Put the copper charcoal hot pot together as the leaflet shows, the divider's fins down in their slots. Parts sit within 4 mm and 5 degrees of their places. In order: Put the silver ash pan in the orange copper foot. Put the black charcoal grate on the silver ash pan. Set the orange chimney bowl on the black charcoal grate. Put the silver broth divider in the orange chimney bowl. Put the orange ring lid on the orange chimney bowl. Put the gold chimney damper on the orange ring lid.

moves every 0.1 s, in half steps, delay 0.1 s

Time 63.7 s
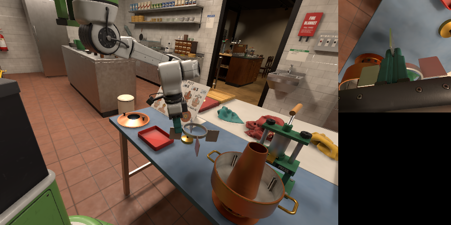C526 R518579377523597500499500600003e508530459

R544410455e556410456
R553416450499504497500e547430449
R560426444e540448448
R565434442501504498500
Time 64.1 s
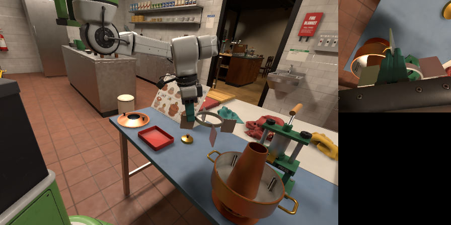C526 R528562367523597499502500600003e518514449

R570444438
R574456433499502497500
R578474431499502497500
R578492431499504497500e525486434
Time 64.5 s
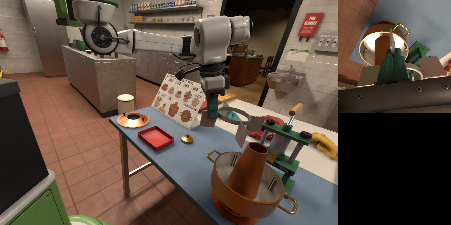C526 R543553353523597500504500600003e526508435

R570510438e520496441
R557524450e514506447
R537530464e508514464
R521526479e504512478
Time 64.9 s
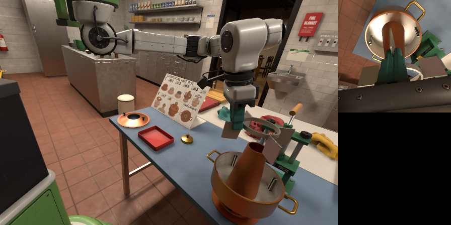C526 R555557342523597499505500600003e529509424

R509516491e501508494
Re500504500
hold
hold
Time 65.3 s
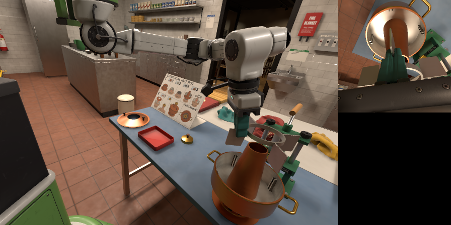C526 R556559341523597499505500600003e529510423

hold
R499516502500500496500
R499536502
R499560502
